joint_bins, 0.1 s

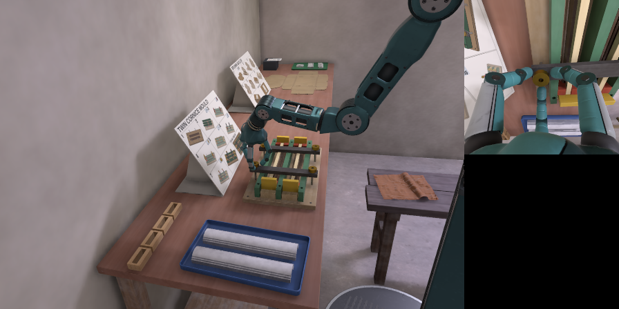R joints -11 19 79 -17 -63 -152, 549 58 92, -1 0 -100, -97 25 1, 36, tips 0 -26 152, 23 13 152, -23 13 152. Torso joints 835. Base. Camera -26 944 701, 54 -70 -47, -82 -57 -8

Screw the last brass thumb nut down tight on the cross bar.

129 128 128 132 129 123 65 128 128 128 128 128 128 128 128 128 128 128 128 128
